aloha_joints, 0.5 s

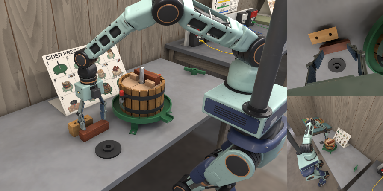R joints -63 59 -30 78 33 51 22, 448 418 70, 0 0 -100, 4 -100 0, 92. Torso joints 356. Base. Camera -310 859 671, 63 -61 -49, -69 -72 1
[-1.101, 1.038, -0.519, 1.368, 0.583, 0.893, 0.385, 0.66, 0.356, 0.000, 0.000, 0.000]

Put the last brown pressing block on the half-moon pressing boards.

[-1.101, 1.038, -0.520, 1.368, 0.583, 0.893, 0.385, 1.00, 0.356, 0.000, 0.000, 0.000]
